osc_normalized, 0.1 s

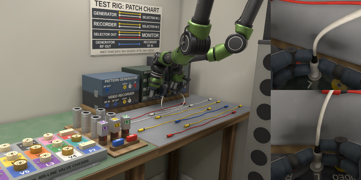R 515 -152 47, 12 -2 -99, -8 100 -3, 3, tips 0 -10 127, 12 10 130, -12 12 130. L 517 6 48, 16 -47 -87, 9 88 -46, 4, tips 0 10 127, 12 -10 130, -12 -11 130. Base. Camera -470 1099 413, 72 -66 -21, -67 -74 3

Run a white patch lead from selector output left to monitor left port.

[0.005, 0.001, -0.001, 0.000, 0.000, 0.000, 1.00, 0.000, 0.000, 0.000, 0.000, 0.000, 0.000, 0.000, 0.000, 0.000, 0.005, -0.005, -0.006, 0.000, 0.000, 0.000, 1.00, 0.000, 0.000, 0.000, 0.000, 0.000, 0.000, 0.000, 0.000, 0.000, 0.000, 0.000, 0.000]
